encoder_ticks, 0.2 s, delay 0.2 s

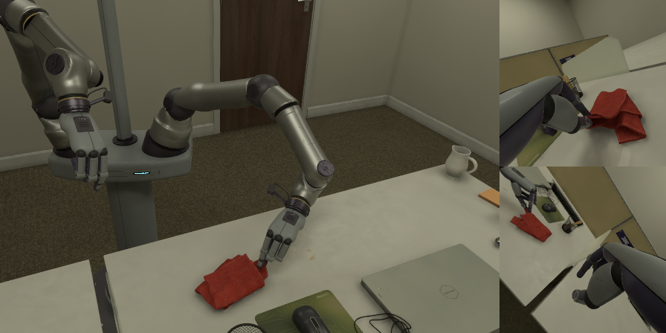R joints -40 34 97 -51 34 35, 543 47 268, 10 -18 -98, 83 56 -2, 7, tips 16 30 137, 24 72 138, 5 37 98, -11 30 88. L joints 38 49 66 64 54 -104, 598 443 51, 32 -38 -87, -83 33 -46, 0, tips 17 -40 138, 23 -55 138, 5 -33 86, -11 -27 71. Camera 1313 318 778, -85 9 -53, 9 100 4
1594,2435,3157,1465,2440,2451,7,16,30,137,24,72,138,5,37,98,-11,30,88,2482,2606,2794,2780,2661,861,0,17,-40,138,23,-55,138,5,-33,86,-11,-27,71

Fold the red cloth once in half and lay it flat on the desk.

1494,2471,3207,1261,2483,2553,7,16,30,137,24,72,138,5,37,99,-11,30,88,2378,2548,2725,2481,2677,1218,0,19,-62,130,22,-37,130,5,-31,80,-11,-28,71
